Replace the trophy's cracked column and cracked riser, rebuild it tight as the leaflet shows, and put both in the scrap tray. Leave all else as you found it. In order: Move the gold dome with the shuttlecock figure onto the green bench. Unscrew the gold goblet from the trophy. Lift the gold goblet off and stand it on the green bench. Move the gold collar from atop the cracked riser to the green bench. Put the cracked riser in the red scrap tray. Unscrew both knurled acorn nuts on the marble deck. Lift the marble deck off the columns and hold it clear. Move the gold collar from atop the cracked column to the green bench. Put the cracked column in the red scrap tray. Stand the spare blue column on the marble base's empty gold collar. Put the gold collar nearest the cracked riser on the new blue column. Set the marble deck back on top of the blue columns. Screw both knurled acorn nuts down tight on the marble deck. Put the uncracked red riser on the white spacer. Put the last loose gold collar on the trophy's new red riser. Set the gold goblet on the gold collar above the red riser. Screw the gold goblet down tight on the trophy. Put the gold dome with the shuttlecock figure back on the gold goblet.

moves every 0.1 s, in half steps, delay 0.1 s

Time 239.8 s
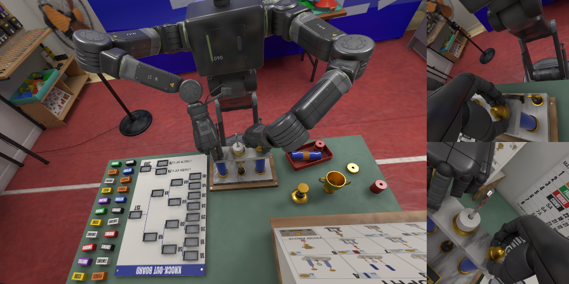C554 R475645343501600500507500400020t515529624i524564625m506564625r490543556l478542551e403563385 L513645342499600500540500408020t514471624i524436626m506436625r490457556l478458551e571593374

R500496502500604502500e593492466 L500498502498604498500e414476483
R500498502500586502500 L500498502500586498500e430468490
R500496502500546502500 L500498502500546498500
hold
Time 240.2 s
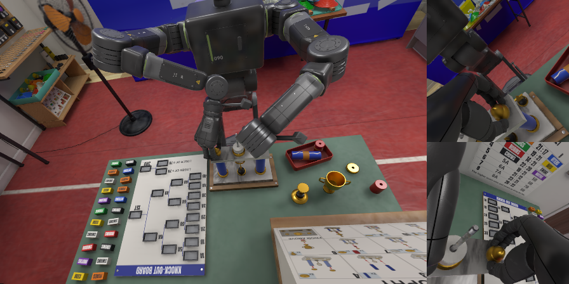C554 R475645343500600500451500413020t515529624i524564625m506564625r490543556l478542551e418562379 L513645342500600501484501401020t514471624i524436626m506436625r490457556l478458551e558589371

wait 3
L502498502
hold
L504498502
hold
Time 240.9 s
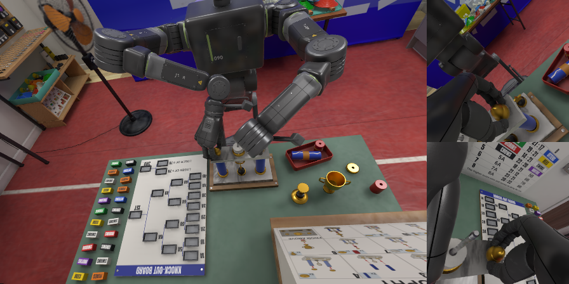C554 R475645343500600501451500413020t515529624i524564625m506564625r490543556l478542551e418562379 L513645342500600500483500401020t514471624i524436626m506436625r490457556l478458551e558589371

hold
R500496502498496500500t501514496i499493498m500493497 L502498502498496500500t502486496i499509497m500507497
R500496502498492500500t500506499i500497500m500497499 L502498502498490500500t501495499i500503499m500503499
R500496502500484500500t500499500i500501500m500501500 L502498502500482500500t500501500i500499500m500499500
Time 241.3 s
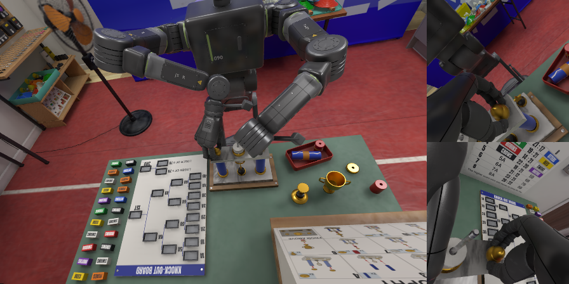C554 R475645343500600500453500412021t515528625i524565625m506564625r490543556l478542551e417562380 L513645342500600500487500401021t513472624i524436626m506435625r490457556l478458551e559589371

R500498502500474500500i500501500m500501500 L502498502500474500500t500501500m500499500
R500498502500456500500t499499500i500502500m500502500 L500498502500458500500t501501500i499498500m500498500
R500498502500438500500t499498500i500502500m500502500e446502520 L500498502500440500500t501502500i499497500m500498500
R500498502500420498500t499497500i500503500m500504500 L500498502498418502500t501504500i500496500m500496500
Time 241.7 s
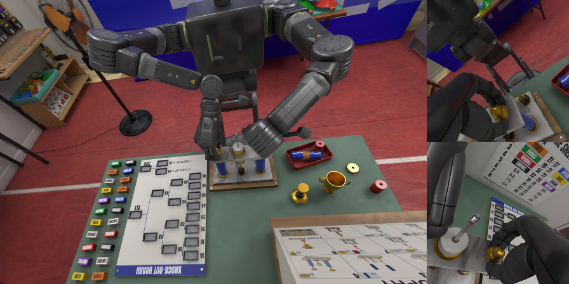C554 R475645342500600500483500402026t515525625i524567625m506566626r490543556l478542551e409563382 L513645342501600500517500401026t513474624i523433626m506432626r490457556l478458551e565590372

R500498504500406498500i500501500m500503500e419512533 L500498502498404502500i500496500e583498523
R498498504500402500500t500498500i500501500 L500498504500402502500t500502500
R498498504500402500500m500501500r500499504l500499501e449500532 L500498504500404502500i500497500e586490535
R500500502500416498500t500500499i500501500l501497503e472492523 L500498502500416502500i500499500m500501500r500501504l500500502
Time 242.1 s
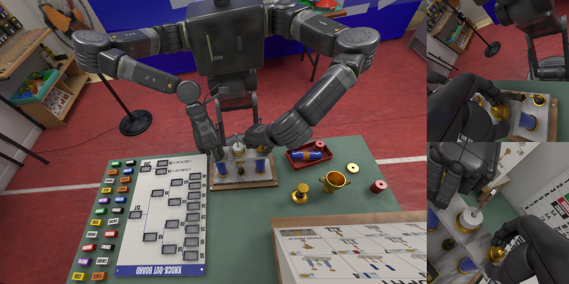C554 R475645343499600501557501418031t515523625i524569625m506569625r490542558l478541552e395564389 L513645342501600500582500442033t514477624i524429626m506429626r490457556l478458551e583590378

R502498502500432498500l501497504 L502498502500432502500
R502496500500442498500t500501500r500498503l501499505e474536501 L502498502500442502500t501499500i500501500r500501504l500500503
R500498500500442498500r500498503l500500504e461576494 L500498502500442500500r500501505l501502504
R498500500500436498500r500498503e463600490 L498498502498438500500r500502503l500501503
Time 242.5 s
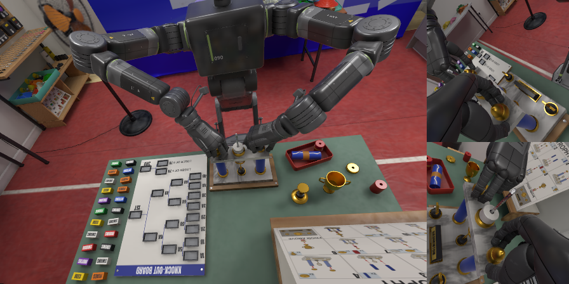C554 R476645343500600501584501445031t515524624i524569625m506570625r490540562l479539557e390571390 L513645342500600500598500478032t514476624i524429626m506430626r490459561l478459554e593587384

R498498502498434500500r500500502l500500502e478604486 L498498502498436500500i500501500r500501503
R498498502498432500500m501500500r500500502e494598485 L500498504500434500500r500500502l500500502
R500498502500434500500l501500502e512582481 L500498504500434502500e515452523
R500500504500436500500r500500502 L500498504500436502500e498432518
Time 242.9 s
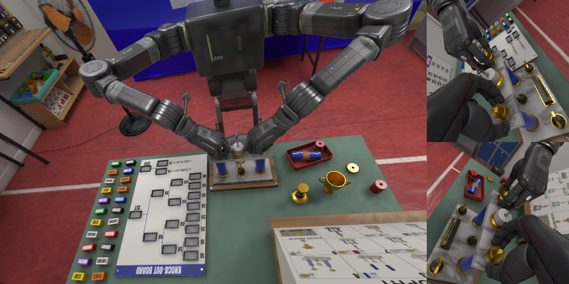C554 R475645343500600500600500491030t515524625i524569625m506570625r490539564l479539559e388591387 L513645342500600500597500526031t514476624i524431626m507430626r490460565l478460557e599578390

R500498502500436500500 L500498502500438500500l500501501
R500500502500440500500r500501501 L500498502500440500500r500500501
R500498502500444500500 L500498504500444500500e477450507
R500498502498446500500 L498498504502446500500l501500501e490488499
